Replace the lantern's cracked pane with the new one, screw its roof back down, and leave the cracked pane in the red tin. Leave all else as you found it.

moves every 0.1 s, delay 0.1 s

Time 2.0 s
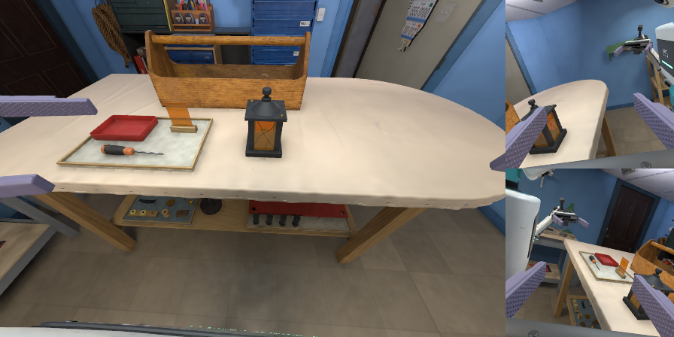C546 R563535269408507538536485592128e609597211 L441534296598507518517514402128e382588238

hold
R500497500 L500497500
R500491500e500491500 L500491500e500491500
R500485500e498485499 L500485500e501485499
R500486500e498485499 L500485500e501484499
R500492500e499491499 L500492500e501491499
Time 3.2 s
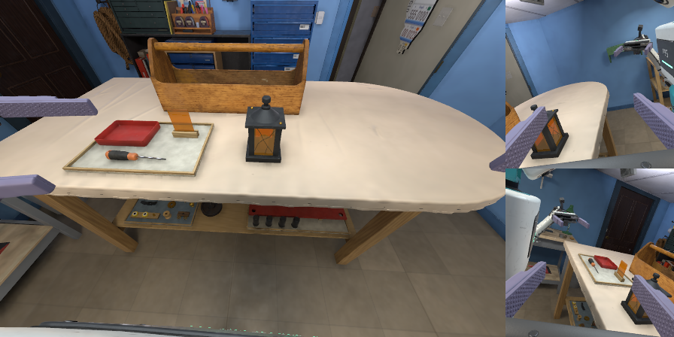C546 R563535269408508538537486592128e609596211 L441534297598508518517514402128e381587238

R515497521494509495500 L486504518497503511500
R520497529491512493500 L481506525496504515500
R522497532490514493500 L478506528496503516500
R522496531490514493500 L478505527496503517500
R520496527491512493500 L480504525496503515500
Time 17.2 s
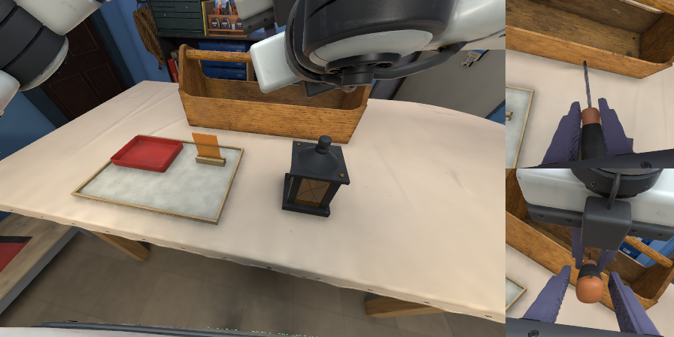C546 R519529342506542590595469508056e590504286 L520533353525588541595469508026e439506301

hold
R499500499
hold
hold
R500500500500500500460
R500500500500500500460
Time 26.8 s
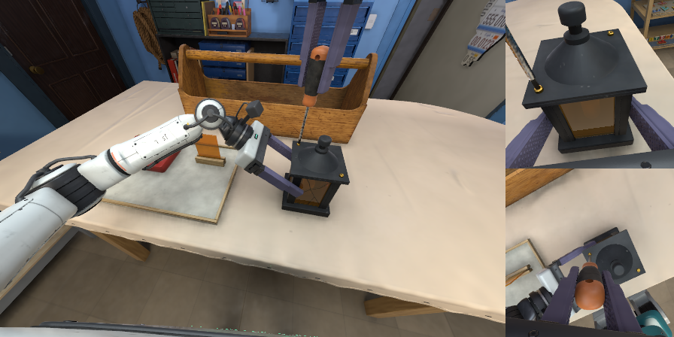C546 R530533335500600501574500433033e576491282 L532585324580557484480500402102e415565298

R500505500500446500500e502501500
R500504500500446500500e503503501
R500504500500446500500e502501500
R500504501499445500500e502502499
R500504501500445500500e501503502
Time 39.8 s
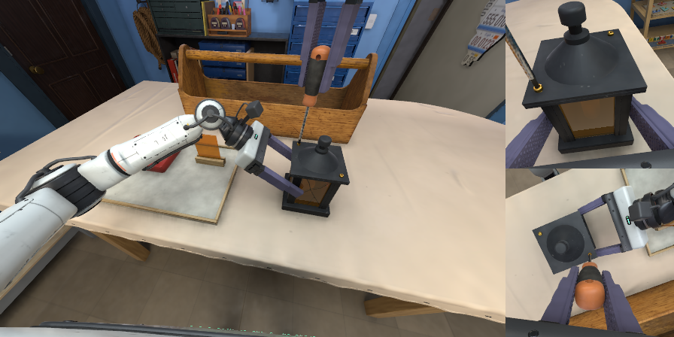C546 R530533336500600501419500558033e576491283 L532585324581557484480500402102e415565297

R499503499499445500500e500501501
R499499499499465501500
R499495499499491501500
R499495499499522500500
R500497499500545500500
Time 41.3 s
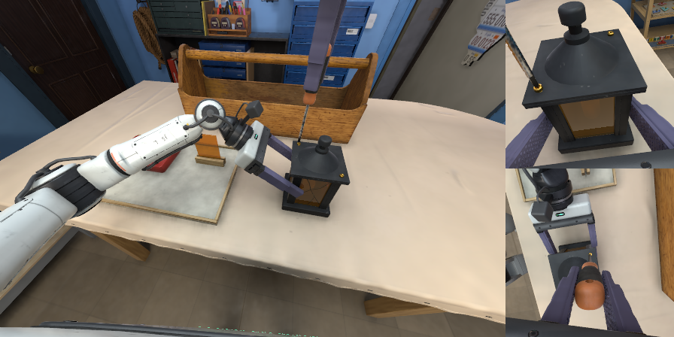C546 R530532335500600500558500581033e573484277 L532585324581557484480500402102e415565297

R500500499500558500500
R499500499500558500500
R500499499500558500500
R500499500500558499500
R499500500500558499500
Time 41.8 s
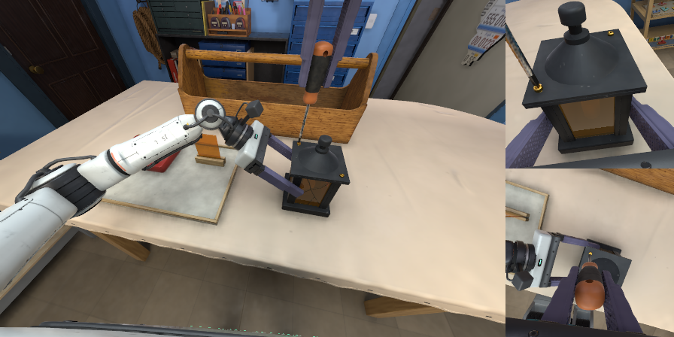C546 R530531335500600500599500485033e570480274 L532585324581557484480500402102e415565297

R499500499500558500500
R500499499501558500500e500498498
R500499500500558500500
R500500500500558500500e500501502
R499500500500554500500e502501502
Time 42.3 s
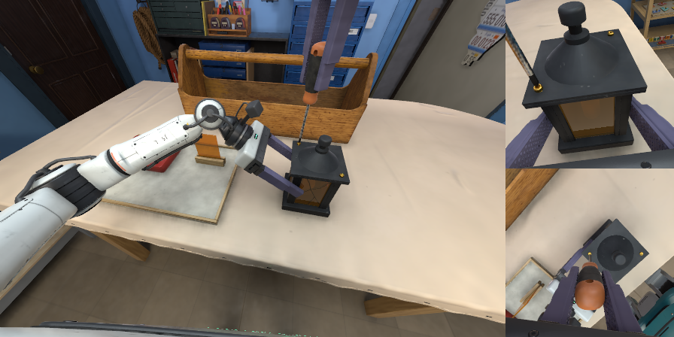C546 R529532335500600500532500405033e567478272 L532585324581557484480500402102e415565297

R500504499500534500500
R501507499500508500500
R500505499500477500500
R500504499499454500500
R500504499499443500500
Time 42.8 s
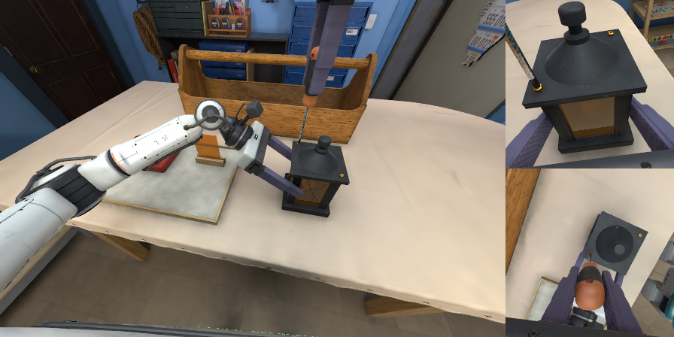C546 R529533335500600501516501401033e569479273 L532586324581557484480500402102e415565297

R501504499499441500500
R501504499499441500500e506507505
R501504500499441500500e505506504
R500504500499440500500e506509506
R500504500499440500500e507510507
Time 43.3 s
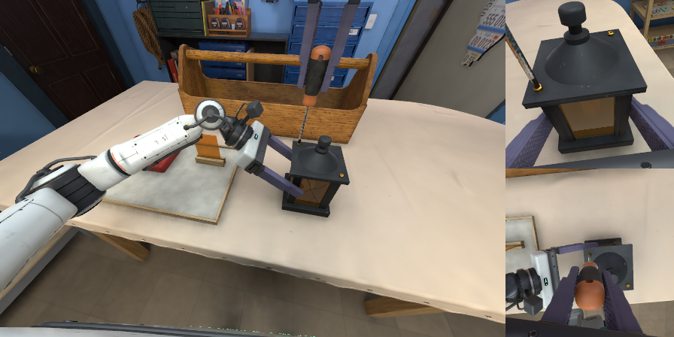C546 R529533335500600500595500468033e572483276 L532586324581557484480500402102e415565297

R500504500500441501500e507509507
R501504500499441501500
R500504500499440501500
R500504500499440501500
R500504500500441501500
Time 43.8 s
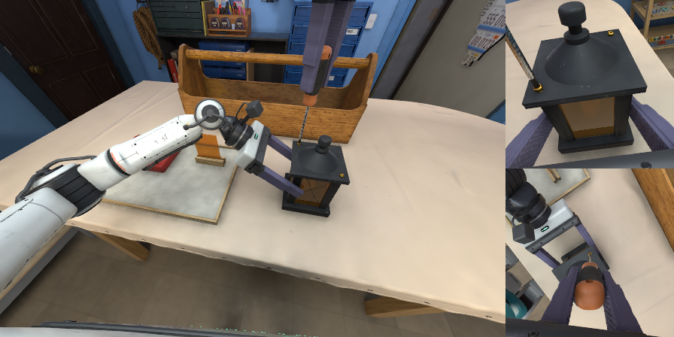C546 R530533335501600500572499570033e575487279 L532585324581557484480500402102e415565297

R499504500499441501500
R499504501499441500500e502508506
R499504500499440500500e502507505
R499504500499440501500e502505503
R499504500499441501500e502504502
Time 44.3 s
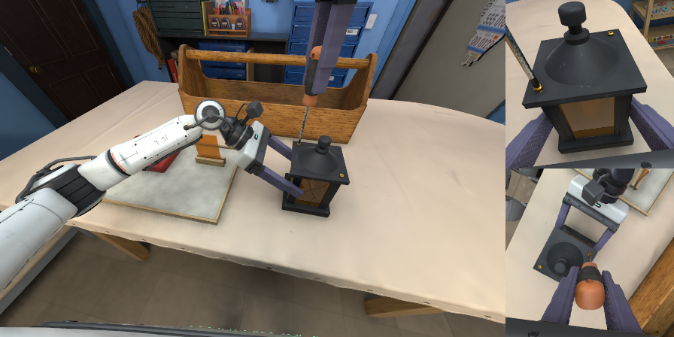C546 R530533336501600501461500592033e576492283 L532585324581557484480500402102e415565297

R499504500499441501500e500501500
R498504500499440500500e501503500
R498504499499440500500e500501501
R499504499499444500500e501501501
R499504499499465501500
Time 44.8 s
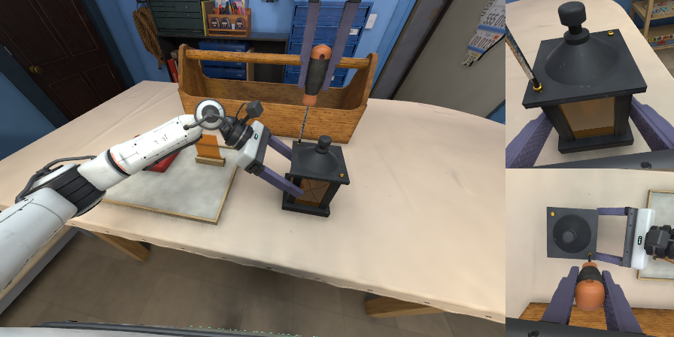C546 R530533336501600501402500519033e576491282 L532585324581557484480500402102e415565297

R499504499499487501500
hold
hold
R499499499
R499495499499503500500
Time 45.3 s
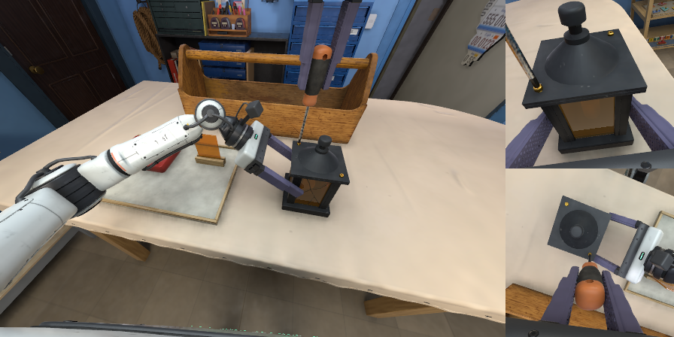C546 R530533336500600501400500498033e576492283 L532585324581557484480500402102e415565297

R499495499499523500500
R500497499500546500500
R501499500500556500500
R501499500500558501500e499491493
R500499499500558500500
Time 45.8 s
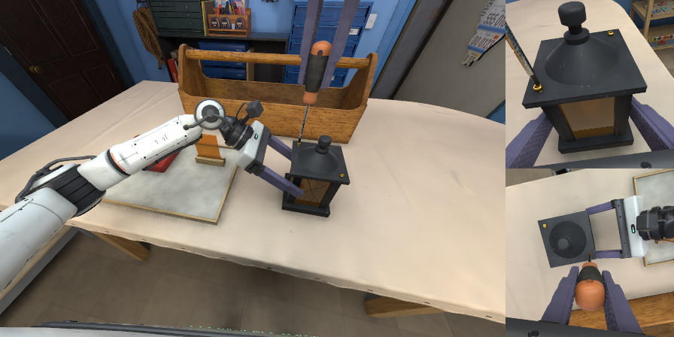C546 R529532336500600499421500561033e575490282 L532585324581557484480500402102e415565297

R500499498500558500500
R500500499501558500500
R501500499500558500500
R500499499500558500500e495491493
R500499499500558500500
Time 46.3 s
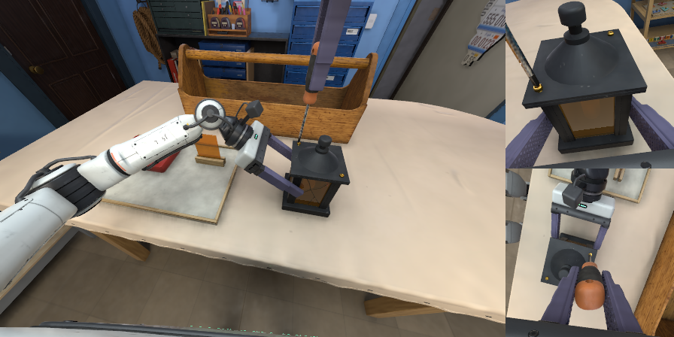C546 R530532335500600500518500598033e574486278 L532585324581557484480500402102e415565297

R500500499500558500500
R500500499500558500500e494491493
R500500499500558500500
R499499499500558500500
R500499499500558499500
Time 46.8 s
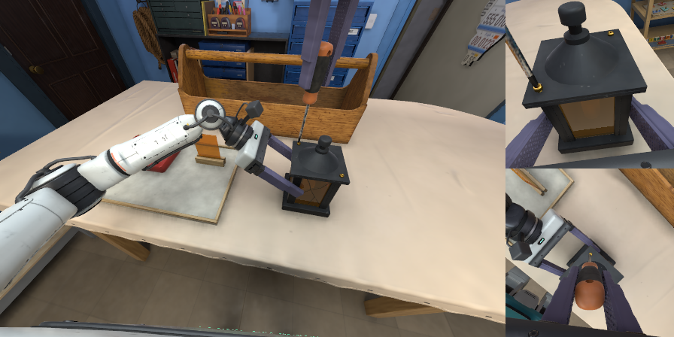C546 R530532335499600500596501529033e571481274 L532585324581557484480500402102e415565297

R500499500500558499500
R499500500500558500500
R499500500500558500500e499499499
R500500500500558500500e501501501
R500499499500558500500e500501500
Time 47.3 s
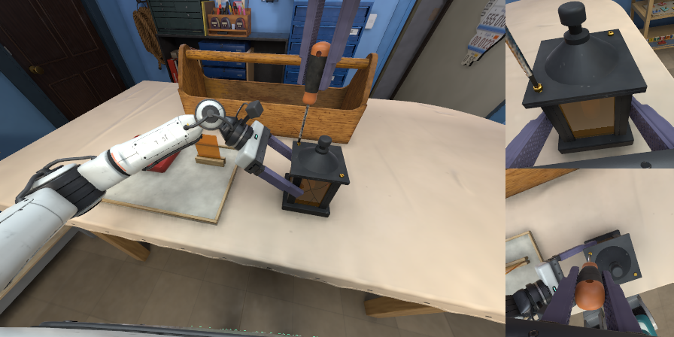C546 R529532335500600500561500421033e568479272 L532585324581557484480500402102e415565297

R500499499500558499500e500501501
R500500500500554499500
R500504500500534500500
R500507499500508500500
R500505499500478500500
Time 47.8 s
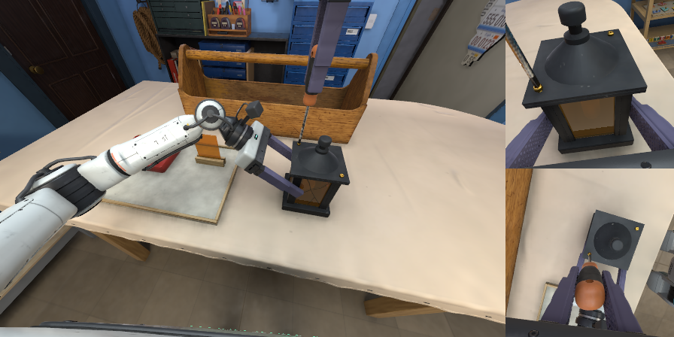C546 R529533335500600500493500400033e567478272 L532586324581557484480500402102e415565297

R500504499499454500500
R500504499499443500500
R501504499499441501500
R501504500499441501500e508508506
R501504500499441500500e505506505
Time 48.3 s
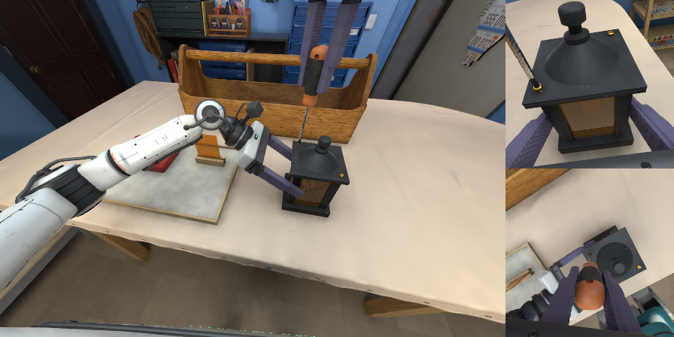C546 R529533335500600500572500431033e571482275 L532586324581557484480500402102e415565297

R500504500500440500500e506508506
R500504500500440500500e508510507
R500504500499441501500e507510507
R500504500499441501500
R500504500500440501500
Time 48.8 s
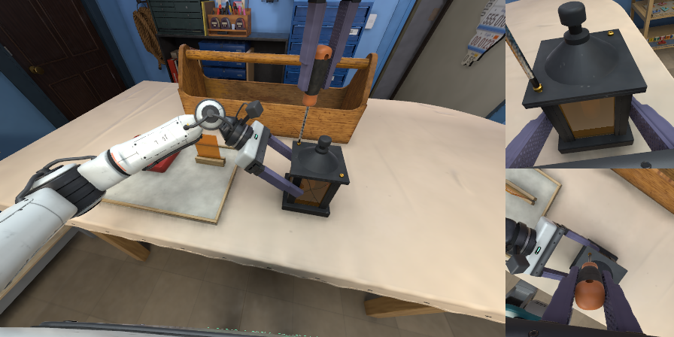C546 R530533335501600500595499532033e574485278 L532585324581557484480500402102e415565297

R500504500500440501500
R500504501499441501500
R499504501499441500500
R499504500499441500500e502508505
R499504500499441501500e503507504
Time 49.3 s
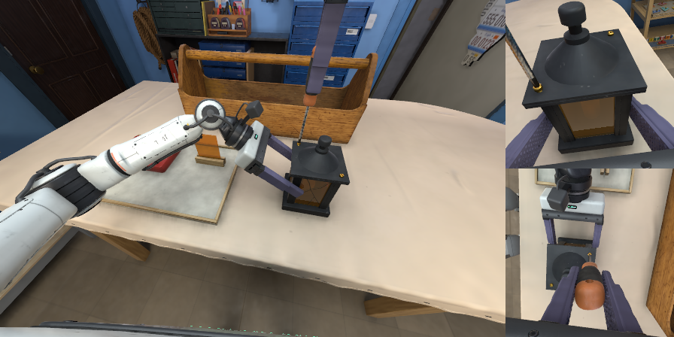C546 R530533335501600500514499599033e576490282 L532585324581557484480500402102e415565297

R499504500499440501500e503505503
R499504500499440501500e501503502
R499504500499441501500e501505503
R499504500499441500500e500502501
R498504499499440500500e501502501
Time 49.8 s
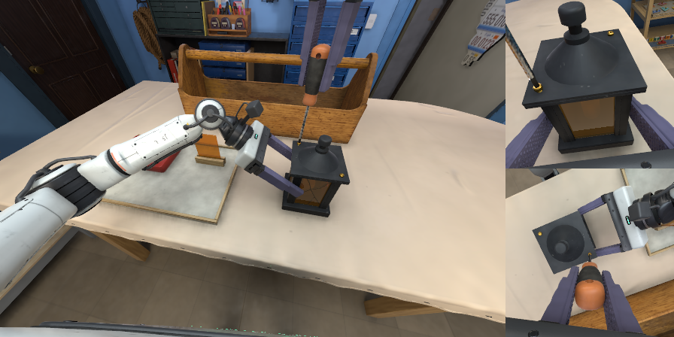C546 R530532336500600501419500558033e576491283 L532585324581557484480500402102e415565297

R498503499499444500500e501504503
R499499499499465500500
R500495499499491501500e496496498
R500495499499521501500e495490493
R500497499500545500500e496490493
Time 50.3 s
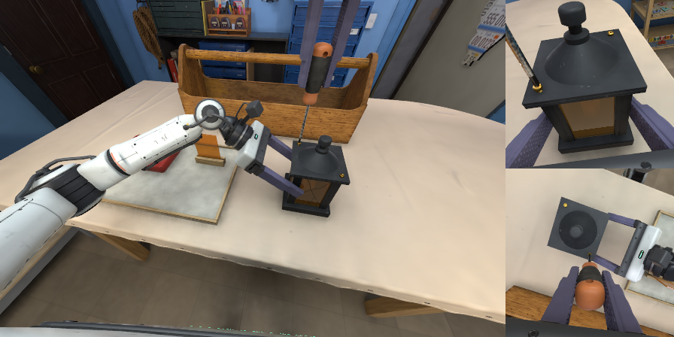C546 R529531336500600500400500505033e575491282 L532585324581557484480500402102e415564297

R500499500500556500500
R500499499500558500500
R500499499500558500500e497491493
R501499499500558500500
R501499499500558500500
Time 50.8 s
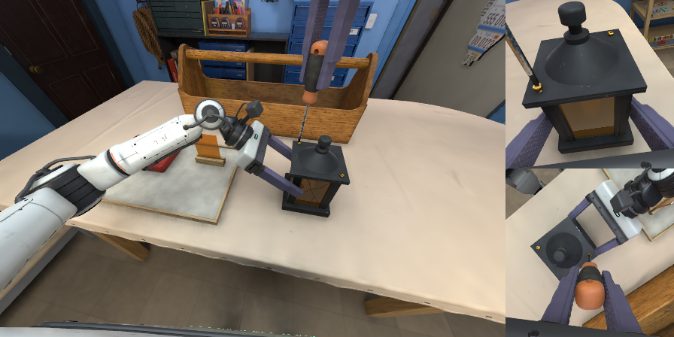C546 R530531335500600499455500589033e574487279 L532585324581557484480500402102e415565297

R500500500500558500500
R500500499500558500500e495491492
R500499499501558500500
R500499499501558499500
R499500499500558500500
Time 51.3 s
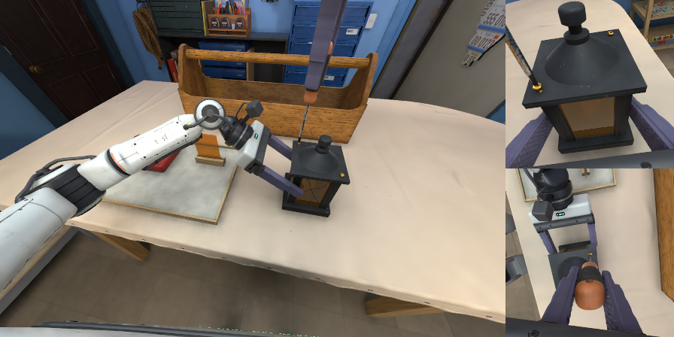C546 R530531335500600500558500581033e572482275 L532585324581557484480500402102e415565297

R499500499500558500500
R500499499500558500500
R500499499500558500500
R499499499500558500500e496496497
R499500499500558500500e498498499
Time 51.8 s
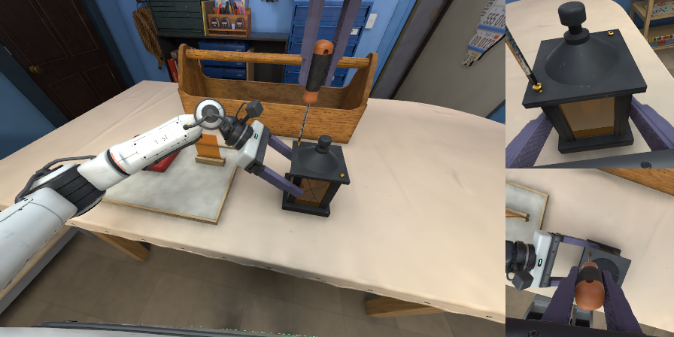C546 R530531335500600500599500485033e568479272 L532585324581557484480500402102e415565297

R500500500500558500500e499500500
R500500500500558500500e500501501
R500500500500558500500e499500501
R500500500500558500500e499500501
R500499500500554500500e501502502
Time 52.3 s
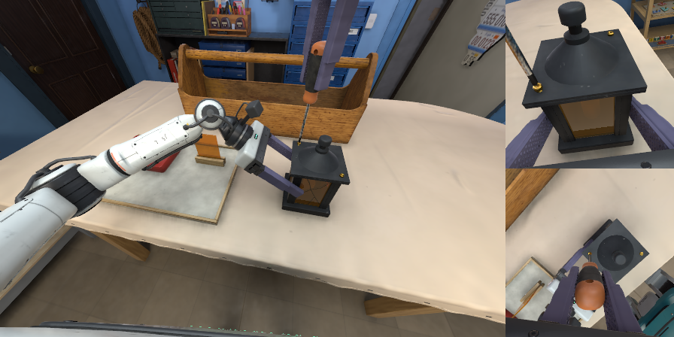C546 R529531335500600500522500402033e568478272 L532585324581557484480500402102e415565297

R500499499500534500500
hold
R500500499500502500500
hold
hold
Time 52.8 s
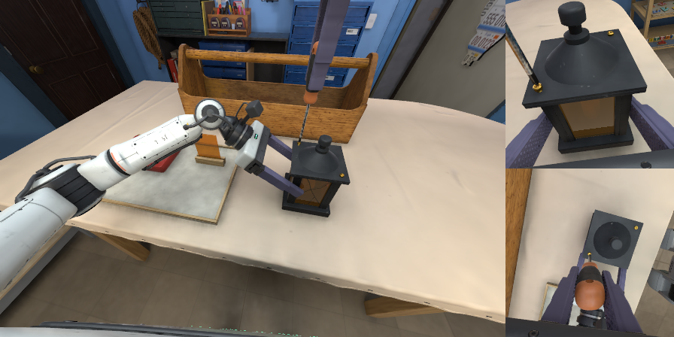C546 R529531335500600500492500400033e568479272 L532585324581557484480500402102e415565297

R500503500
R500507499500496500500
R500506499500477500500
R500504499499456500500
R500504500499445500500
R500504499499443500500
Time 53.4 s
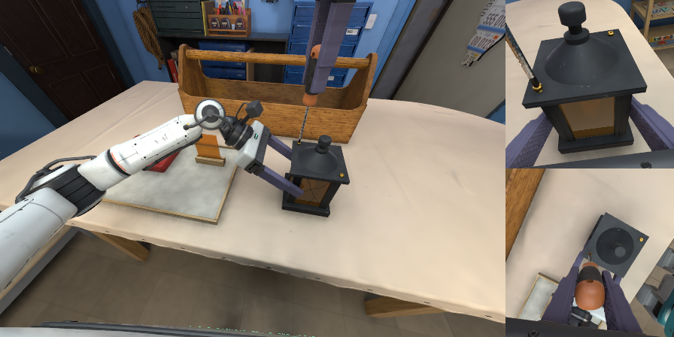C546 R529532335500600501525500403033e570480274 L532585324581557484480500402102e415565297

R500504499500443500500
R500504499500443500500
R501504500499443501500
R501504500499443501500
R500504500499443500500e505508506
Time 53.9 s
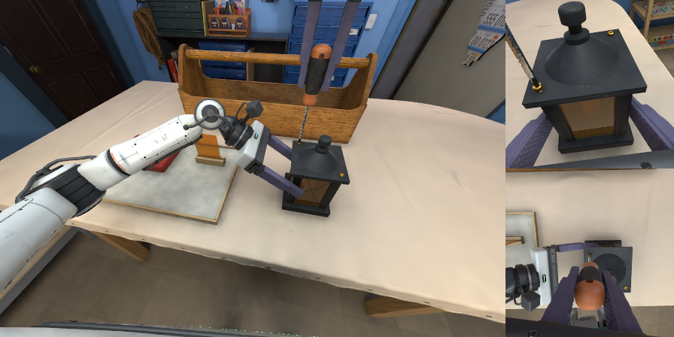C546 R530532335500600500599500484033e575486279 L532585324581557484480500402102e415565297

R499504500500443500500e503507506
R500504500499443500500e504508506
R500504501499443501500e504509507
R500504501499443501500
R499504500500443501500
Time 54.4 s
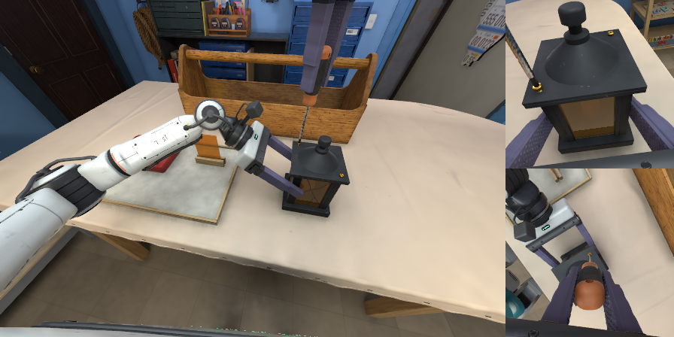C546 R530533335501600500562500578033e576490281 L532586324581557484480500402102e415565297

R499504500500443501500
R499504500499443501500e501503502
R499504500499443500500e500501501
R499504500499443500500e500503502
R499504500499443500500e500502501
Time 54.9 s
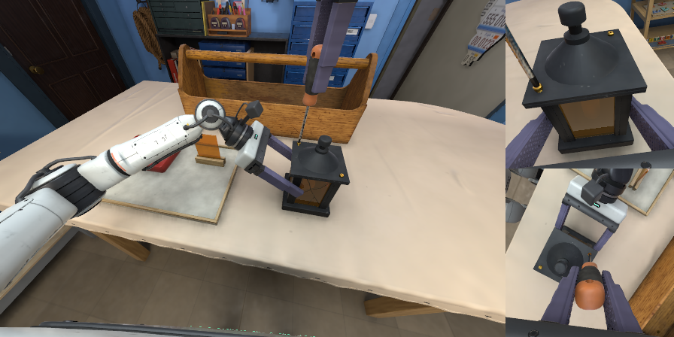C546 R530533336501600501472500596033e576491282 L532585324581557484480500402102e415565297

R499504500499443501500e501503502
R499504499499442500500e500501501
R499504499499443500500e500501501
R498504499499443500500e501505503
R499504499499447500500e501507505
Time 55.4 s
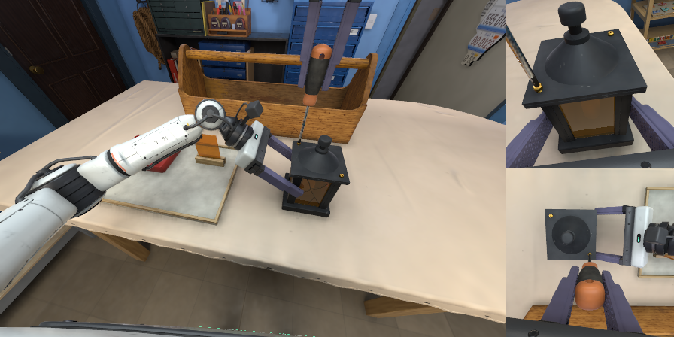C546 R530533336500600501401500513033e576492283 L532585324581557484480500402102e415565297

R499504499499466500500
hold
hold
hold
R500498499
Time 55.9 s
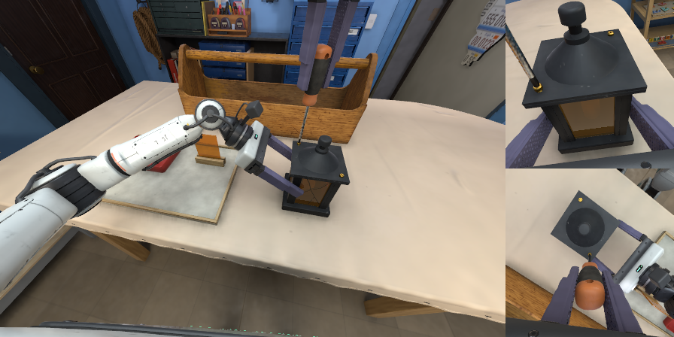C546 R529533336500600501404501473033e576493283 L532585324581557484480500402102e415565297

R500493499499503500500
R498492498499521500500
R496495496500541500500e496487491
R495498493501551500500e499484487
R493498489501553500500e501486488
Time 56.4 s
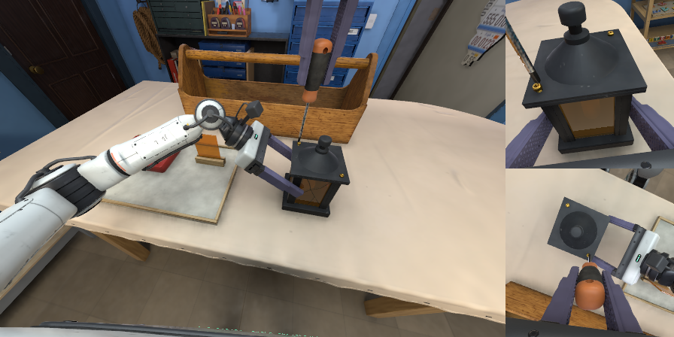C546 R528530335500600500401500514033e574488280 L532585324581557484480500402102e415565297

R492499485500553500500e502488489
R492499482500552501500e504487487
R494498478500552501500e506486484
R498498475500553500500e508485482
R501498474500553500500e510484479
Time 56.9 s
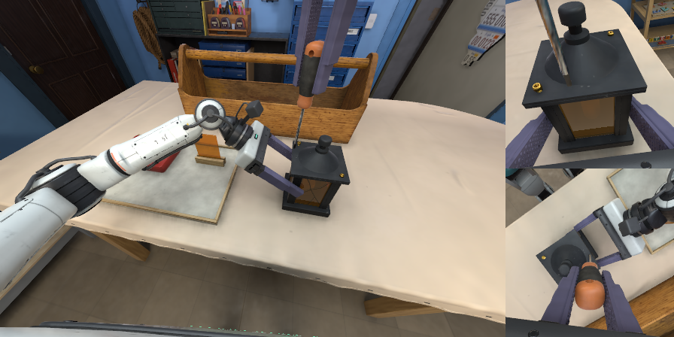C546 R525530327500600500448500586033e576482274 L532585324581557484480500402102e415565297

R505499474500553500500e511483476
R510499475499553501500e514487477
R514499477499553501500
R517499480500553500500
R520500483500553499500e517495481
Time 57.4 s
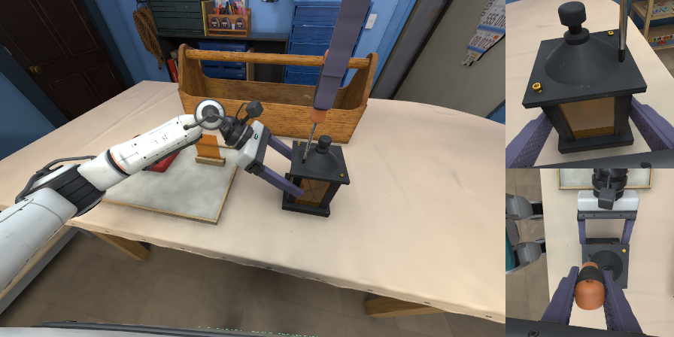C546 R530530312499600500553500585033e584473259 L532585324581557484480500402102e415565297

R522500487500552500500e520501487
R523500492499552500500e520504492
R522500496499553500500e517505495
R520501499500553499500e515507498
R517500501500553499500e512506499
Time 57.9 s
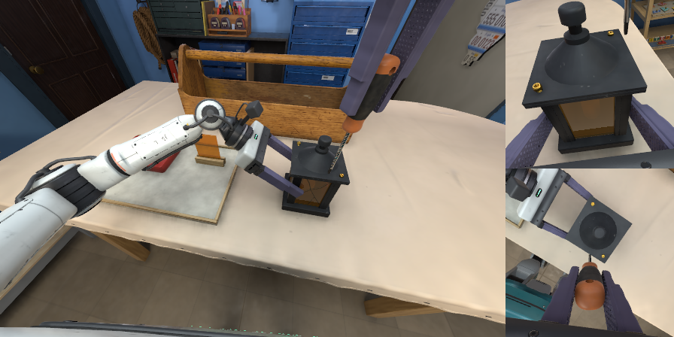C546 R540530307499600500599501512033e593475255 L532585324581557484480500402102e415565297

R514500502500552500500e507502498
R509500503500552500500e504501499
R505500502500549499500e501502500
R503500501500531499500e500501501
hold
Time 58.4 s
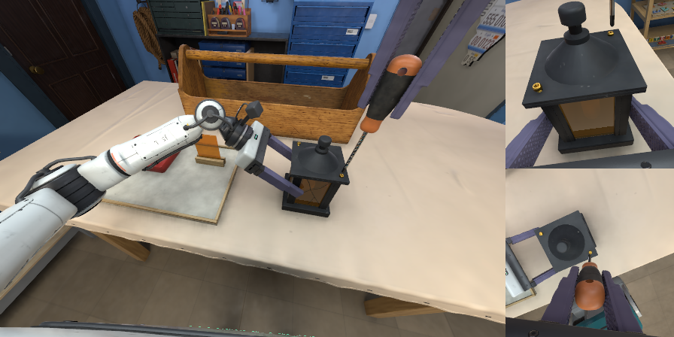C546 R547530309500600500566500425033e597477254 L532585324581557484480500402102e415565297

hold
R499500499500500500500
hold
hold
R500502500
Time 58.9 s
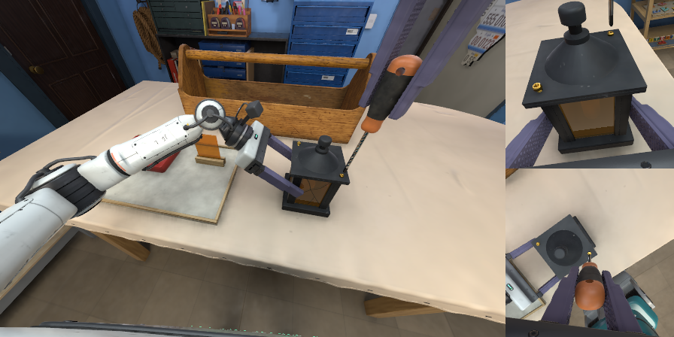C546 R547531309500600500559500419033e597477254 L532585324581557484480500402102e415565297

R500505500
R500506500
R500506500
R500505499
R500504499500496501500
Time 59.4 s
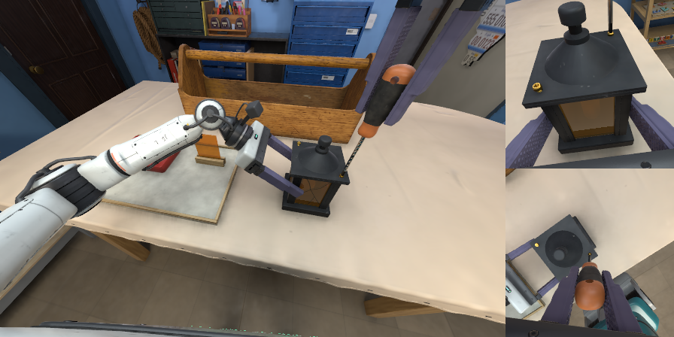C546 R547533309500600500559500419033e597477255 L532585324581557484480500402102e415565297

R500504499500477501500
R500504500500457500500
R500504500499447500500e508513512
R501504500499445501500e508514511
R501503500500444501500e509514510
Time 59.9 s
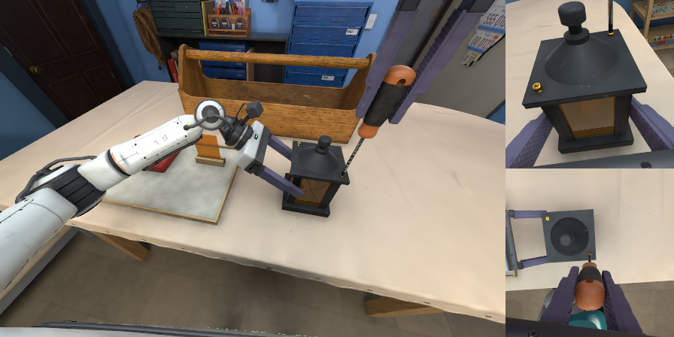C546 R547533309500600500598500480033e601482259 L532585324581557484480500402102e415565297

R500503500500444501500
R500503500500445500500
R500503500500445500500
R500503500500444501500e505513509
R500503500500444501500
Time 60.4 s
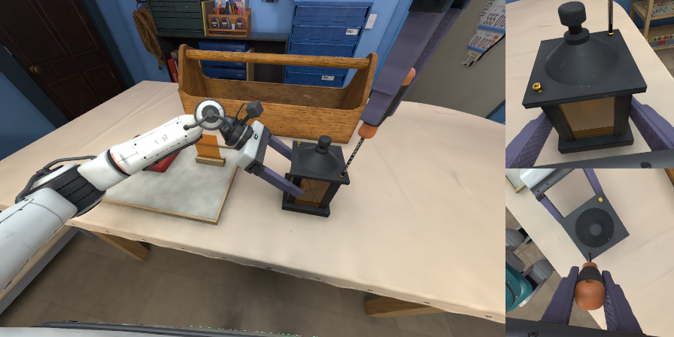C546 R547533309501600500575499567033e603488264 L532585324581557484480500402102e415565297

R500503500500445501500e503508506
R500503501499445501500e502504503
R499503501499444500500e500500500
R499503500500444500500e501502501
R499503500500445501500e502501500
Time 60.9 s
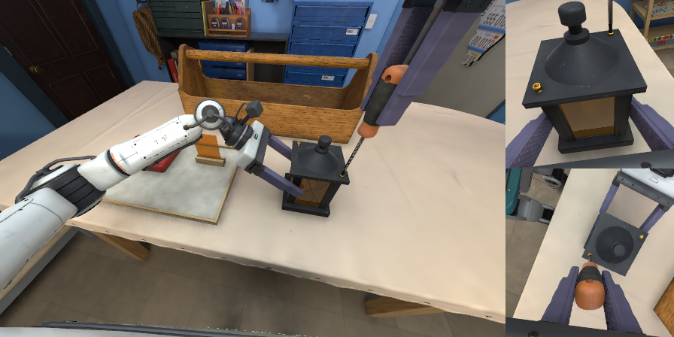C546 R547533309501600500471500596033e604491266 L532585324581557484480500402102e415565297

R500503500499445501500e502502500
R499503500500444501500e501501500
R499503500500444500500e501503502
R499503500500445500500e500502501
R499503500499448500500e500501500
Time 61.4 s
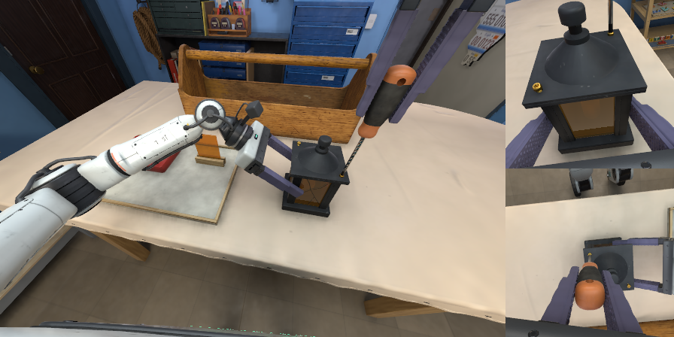C546 R547533309500600500406500534033e604491267 L532585324581557484480500402102e415565297

R499503500499467500500
hold
R500503499500498501500
hold
hold
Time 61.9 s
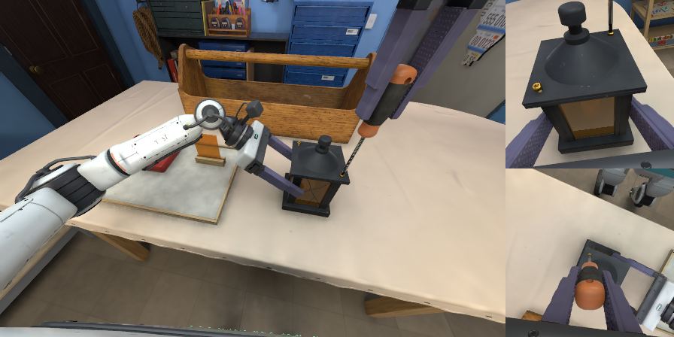C546 R547533309500600500400500495033e604491267 L532585324581557484480500402102e415565297

R499499500
R499495500499504500500
R500494499500524500500e497491494
R500496499500546500500e498487489
R500499499500556500500e497487488
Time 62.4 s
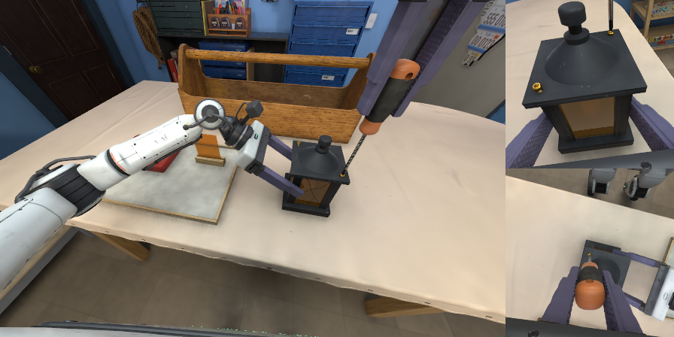C546 R547532309500600500402500520033e603489266 L532585324581557484480500402102e415565297

R500500500500558500500
R501500499501558500500
R501499499501558500500e496487487
R500499499500558500500
R500499499500558500500e492486487
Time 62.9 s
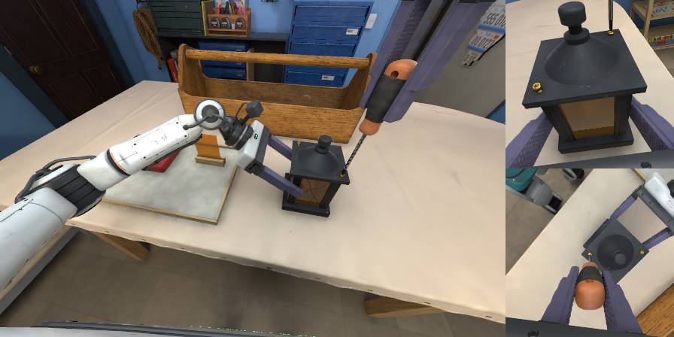C546 R547532309500600500472500596033e601483260 L532585324581557484480500402102e415565297

R500500499500557500500
R500500499501558500500
R500500499500558500500e496494494
R499499499500558500500e499498499
R500500499500558500500e501501502
